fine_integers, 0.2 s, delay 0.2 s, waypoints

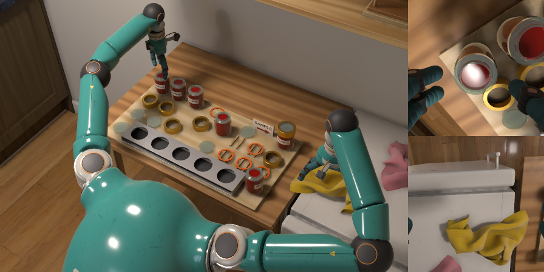R 375 -345 236, 0 1 -100, 0 100 1, 126, tips 0 -75 146, 12 74 147, -12 74 147. L 633 417 120, 1 0 -100, -57 -82 0, 66, tips 0 42 146, 12 -41 147, -12 -41 147. Base. Camera -513 -597 1383, 55 40 -73, 56 -83 -4
37514,-34466,23572,34,31387,90,12610,0,-7490,14558,1152,7368,14672,-1151,7368,14672,63320,41660,12050,-29947,9450,-130,6590,0,4216,14560,1151,-4084,14666,-1152,-4084,14666,0,0,0

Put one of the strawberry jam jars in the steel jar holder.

37520,-34413,23587,24,31413,23,12610,0,-7487,14560,1151,7360,14675,-1152,7360,14675,63259,41580,7834,-30039,9249,-83,6509,0,4156,14587,1151,-4086,14690,-1152,-4086,14690,-54,-48,2
